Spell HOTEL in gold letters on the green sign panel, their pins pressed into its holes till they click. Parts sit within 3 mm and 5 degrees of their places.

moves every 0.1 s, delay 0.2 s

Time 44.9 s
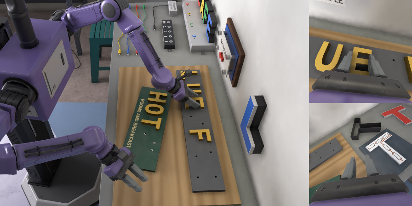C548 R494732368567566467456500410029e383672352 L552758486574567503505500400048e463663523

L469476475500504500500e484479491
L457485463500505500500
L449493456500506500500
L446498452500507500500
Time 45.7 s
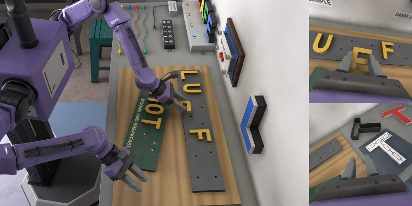C548 R494732368567566467455500410029e383671352 L533748469574567497496500400048e453652517

L451501457500507500500e503508493
L455501461500506500500e505511493
L459503465500505500500e506513493
L464505469500504500500e507514492
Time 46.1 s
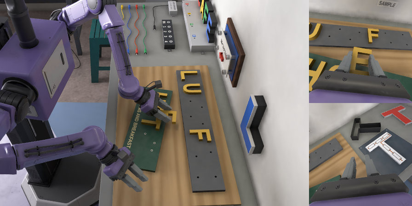C548 R494732368567566467455500410029e383671352 L517748455574567492489500401048e452652515

L469507473500504500500e508516492
L474509477e507516492
L478510482500503500500e507516493
L483510486e508516495
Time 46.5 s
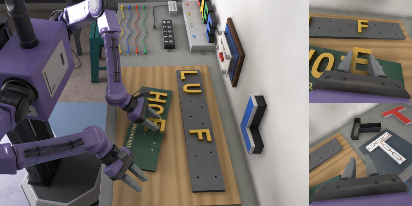C548 R494732368567566467455500410029e383671352 L506749444573567489484500401048e453656512

L487508490499502500500e508514498
L491506493e507512499
hold
hold
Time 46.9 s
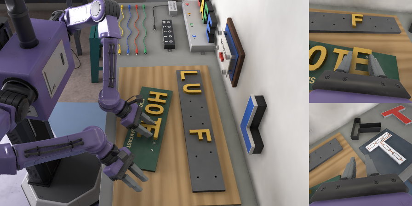C548 R494732368567566467456500410029e383671352 L501752440573567487482501402048e455660510

L498501500
hold
hold
L499504500
L499507500500500499500
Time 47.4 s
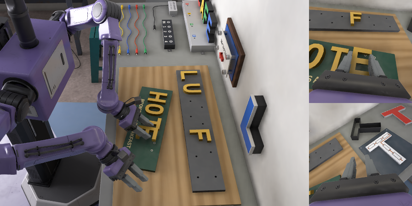C548 R494732368567566467456500410029e383672352 L499753438573567486481500402048e456662510

L499510499
L499510500e507512499
L499510500e509513502
L499510501e511515504
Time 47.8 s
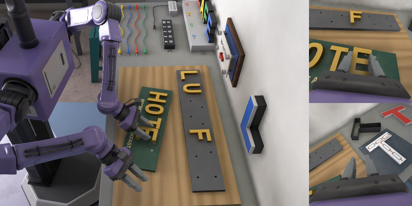C548 R494732368567566467456500410029e383672352 L500755438573567486481500402048e456663509

L499511500
L499511500
L499512500
L499513500500500501500
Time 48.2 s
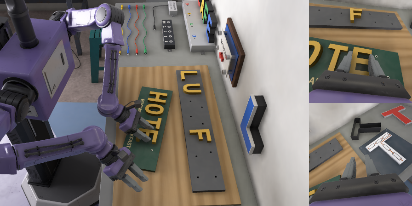C548 R494732368567566467456500410029e383671352 L500757438573567486481500402048e458666510

L499513500
L499517500e507515501
L499518500e509518502
L499520500e510519504
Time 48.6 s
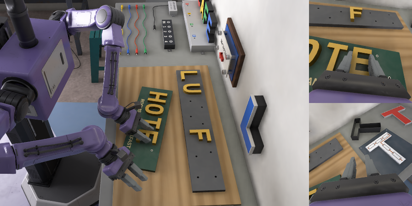C548 R494731368568566467456500410029e383671352 L500759438574566486481500402048e459668509

L499520500501501502500
R501502498 L499519500
L499514500
L498508500500501501500
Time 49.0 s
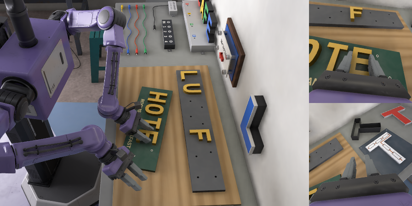C548 R494731368568566467456500410029e383671352 L500759438574566486481500402048e461670511

L498504500
L498500500
hold
hold
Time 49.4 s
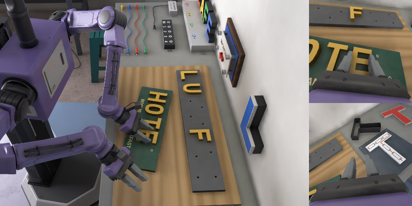C548 R494732368567566467456500410029e383672352 L500759438574566486481500402048e461670511

hold
hold
L498500500500501500510
hold
L499501500
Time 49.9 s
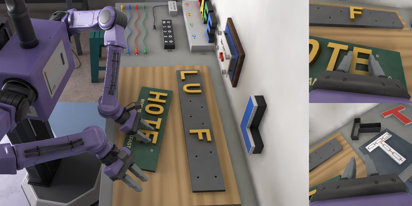C548 R495731368567566467455500410029e383671352 L500759438574566486481500402048e461670511

hold
L500501501
hold
L499495501
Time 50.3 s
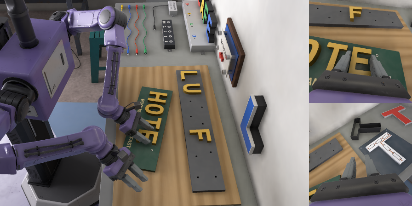C548 R494731367567566467455500410029e383671352 L499759438573566485481500402058e461670511

L499487500
L502478507500499500500
L507471518
L515472534500497500500
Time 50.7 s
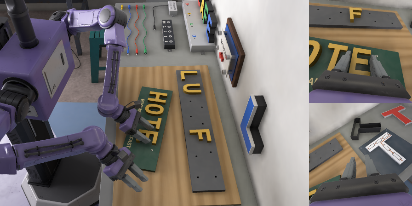C548 R494731367567566467456500410029e383671352 L500757438573566485481500402058e461669512

L523480551500496500500
L529489563500495501500e508485551
L533496571500495501500e507488555
L534499573500495501500
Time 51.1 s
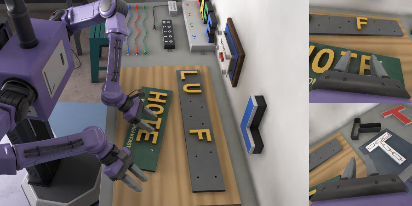C548 R494731367567566467456500410029e383671352 L504749448574566487483500401058e462663520

L533500574501495500500
L533500574501495500500
L533500574501495500500
L533500574500494501500
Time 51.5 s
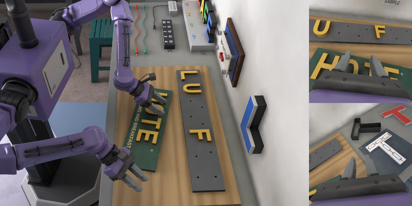C548 R495731368567566467456500410029e383671352 L515748470574567491488500401058e463659538

L533500575500494501500e492502554
L534500575500494500500e490503551
L534500575500495500500
L533501574500495500500
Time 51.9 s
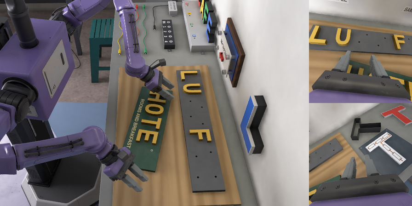C548 R495731368567566467456500410029e383671352 L525748492573568495494500400058e462659555

L533501573500494500500
L532503569500495500500
L530506563501495500500
L526509555501496500500
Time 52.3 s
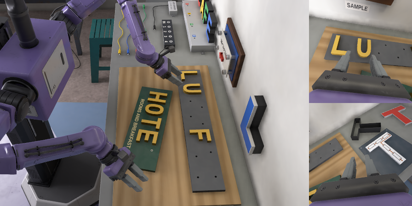C548 R495731368567566467456500410029e383671352 L535748514574568499499500400058e457661570

L523510546500496500500
L518510536500497500500
L513509526
L508506517
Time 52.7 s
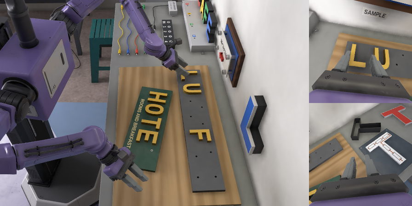C548 R495731368567566467456500410029e383671352 L543751531573568502503500400058e455664579

hold
L501502504
hold
hold
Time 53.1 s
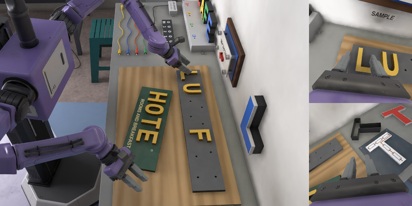C548 R495731368567566467456500410029e383671352 L546752536573568503504500400058e454667582

hold
L501504500500500500471
L502509500
L504514500
L504517500
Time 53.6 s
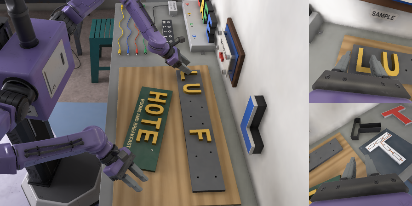C548 R494731368567566467456500410029e383671352 L546753536573568503504500400046e454667582

L503516500
L502513500
L501508500
hold
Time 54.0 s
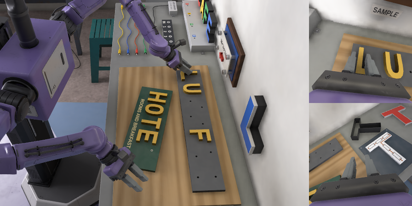C548 R495731368567566467456500410029e383671352 L548757536573568503504500400029e456670580

hold
hold
hold
L499500500500500500471
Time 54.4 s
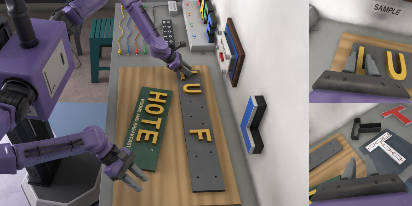C548 R495731368567566467456500410029e383671352 L548759536573568503504500400029e457671580

hold
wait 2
L499496501
L499489501e499492496
L497480497
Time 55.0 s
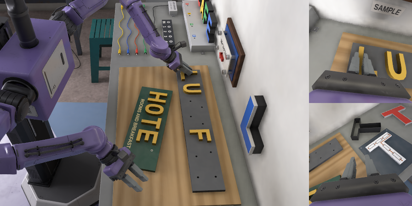C548 R495731368567566467456500410029e383671352 L549759536573568503504500400014e457671580

L494470491
L488469477500501500500
L480476461500502500500
L472487446500503500500
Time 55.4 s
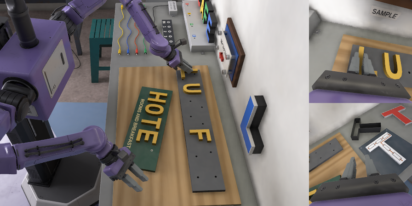C548 R495731368567566467456500410029e383671352 L548754536573568503504500400014e456667580

L468494436500504500500
L466498432500504500500
L465500430500505500500
L464501429500505500500e513493454
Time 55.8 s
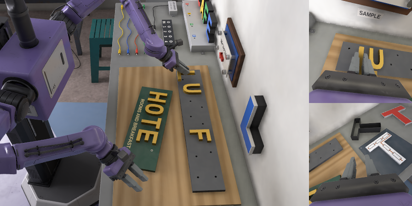C548 R494731368567566467455500410029e383671352 L542748522573568501502500400014e456662574

L464501429500505500500e512494451
L464501429500505500500e511495448
L464501430500504500500
L465501430500504500500
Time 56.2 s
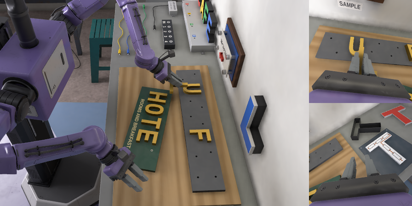C548 R494731368567566467455500410029e383671352 L532748501573568498497500400014e460660562

L465501430500504500500
L465501430500505500500
L464501430499505500500
L464500430499505500500e497507446
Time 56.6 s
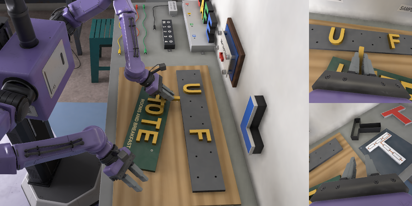C548 R495731368567566467455500410029e383671352 L522748479573568495493501400014e463659546

L465500431499504500500
L466500434500504500500
L468501437500504500500
L470503443500504500500
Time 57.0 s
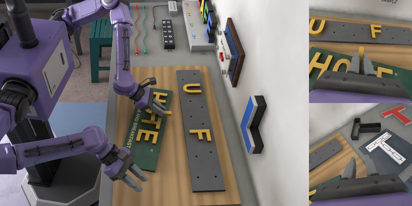C548 R495731368567566467455500410029e383671352 L512748458573568491488500401014e463660529

L473505448499504500500
L476507455
L479508461499503500500
L482509466e496520476
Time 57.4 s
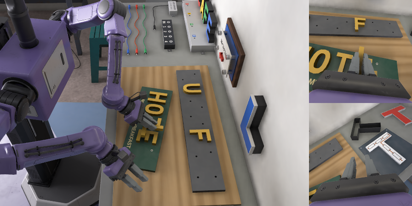C548 R494732367567566467455500410029e383671352 L504748441572568489485501401014e460664515

L485509472500502500500e501524483
L488508478500502500500e503524487
L491507484e504521492
L494505489e503516495
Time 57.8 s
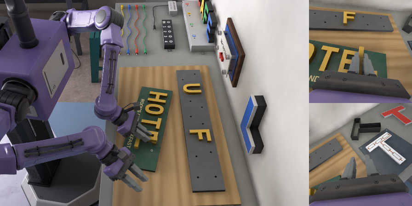C548 R494731367567566467455500410029e383671352 L498751428572568487482500402014e458669507

hold
hold
hold
hold
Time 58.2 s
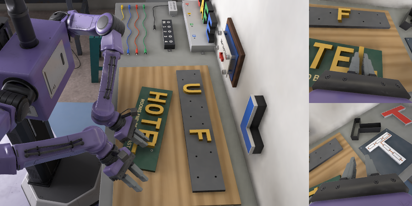C548 R494732368567566467456500410029e383671352 L496753424572568486481500402014e459674505

L498504501
L498507501
L498510501
L499511500e505513500
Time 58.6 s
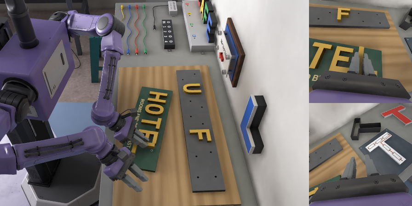C548 R494731368567566467456500410029e383672352 L496753424572568486481500402014e459674505

L499511500e506515501
L499510500e507517502
L499511501e505514501
L499511501
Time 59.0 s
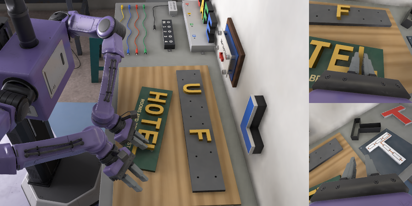C548 R494731367567566467456500410029e383671352 L496756423572568486481500402014e460677504

L499513501
L499513500
L499513500
L499516500501500501500e503516499
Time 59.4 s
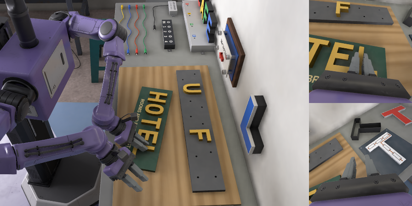C548 R494731368567566467456500410029e383671352 L496759424572568486481500402014e461680504

L499517500e504517501
L499518500e505520502
hold
hold
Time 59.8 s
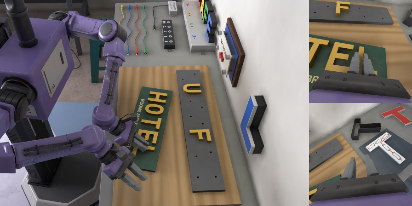C548 R494731368568566467456500410029e383671352 L496759424572568486481500402014e461682505

L499513500
L499507500500500500500
L499503500
L499500500
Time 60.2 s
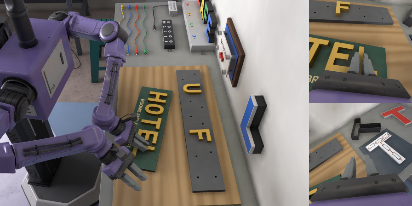C548 R494731368568566467456500410029e383672352 L496759424572568486481500402014e462684505

L499499500
hold
hold
hold
L499499500500500500521
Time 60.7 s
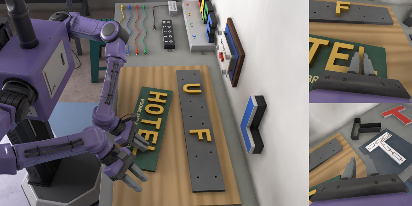C548 R495731367567566467455500410029e383672352 L496759424572568486481500402014e462683506

L499500500
hold
hold
L499501500
L499500500
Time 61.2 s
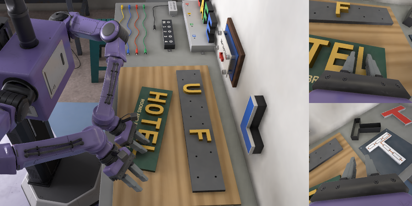C548 R494731367567566467455500410029e383671352 L496759424572568486481500402035e462683506

L499496500
L499490501
L498479503
L496467507
L492459515
